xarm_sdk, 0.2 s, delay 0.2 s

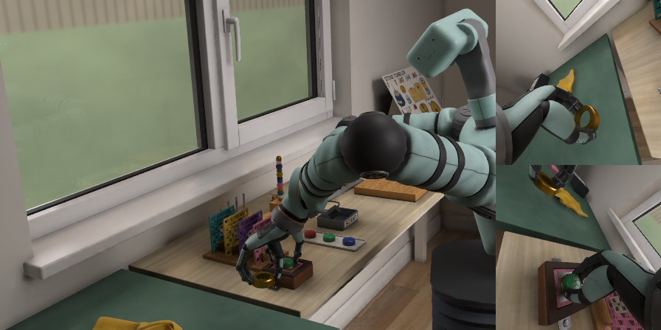R 526 73 47, 0 0 -100, 90 45 0, 25, tips 13 21 104, 18 59 106, 3 58 105. L 524 264 98, 1 0 -100, -95 -30 -1, 39, tips 13 -12 105, 18 -64 105, 3 -62 106. Base. Camera 188 1308 622, 31 -91 -26, -95 -30 -7
right.set_servo_cartesian([525.5, 73.0, 46.8, -179.9, 0.1, 116.4])
right.set_gripper_position(264)
right.move_thumb(12.7, 20.9, 104.4)
right.move_index(18.2, 59.0, 105.6)
right.move_middle(3.4, 58.2, 105.4)
left.set_servo_cartesian([523.8, 264.3, 98.2, -179.7, 0.0, -72.7])
left.set_gripper_position(409)
left.move_thumb(13.1, -11.7, 104.6)
left.move_index(17.7, -63.8, 105.5)
left.move_middle(3.1, -62.3, 105.8)
base.move(0.0, 0.0, 0.0)

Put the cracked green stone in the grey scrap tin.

right.set_servo_cartesian([520.9, 63.9, 84.2, -180.0, 0.5, 116.9])
right.set_gripper_position(106)
right.move_thumb(13.8, 32.3, 101.4)
right.move_index(17.8, 50.7, 103.3)
right.move_middle(3.5, 54.2, 104.2)
left.set_servo_cartesian([524.0, 264.5, 98.2, -179.7, 0.0, -72.7])
left.set_gripper_position(256)
left.move_thumb(14.3, -29.7, 101.6)
left.move_index(16.9, -53.5, 103.0)
left.move_middle(3.5, -55.7, 104.0)
base.move(-0.1, 0.1, 0.0)
